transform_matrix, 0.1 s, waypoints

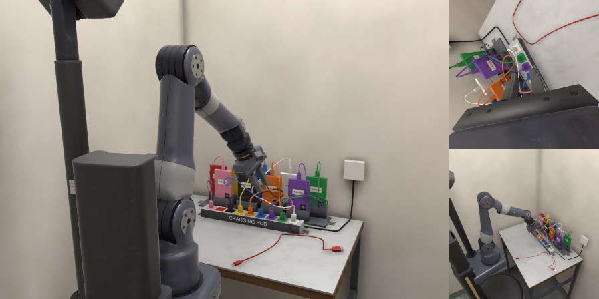R 471 -154 174, 30 -37 -88, -81 39 -44, 26. Base. Camera -804 -391 590, 94 27 -22, 27 -96 -1
matrix: -0.505 -0.809 0.300 0.471 -0.843 0.388 -0.372 -0.154 0.185 -0.441 -0.878 0.174; gripper: 0.026
base: 0.000 0.000 0.000

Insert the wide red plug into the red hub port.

matrix: -0.411 -0.870 0.273 0.471 -0.864 0.277 -0.420 -0.176 0.289 -0.408 -0.866 0.166
base: 0.000 0.001 0.000
